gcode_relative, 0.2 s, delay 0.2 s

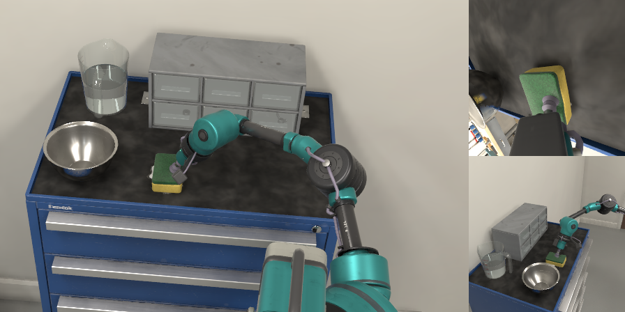R 656 -251 24, 49 20 -85, -59 -64 -49, 40. Camera -328 563 1212, 52 -53 -66, -67 -74 7

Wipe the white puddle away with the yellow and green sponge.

G91 G1 X1.7 Y1.0 Z15.3
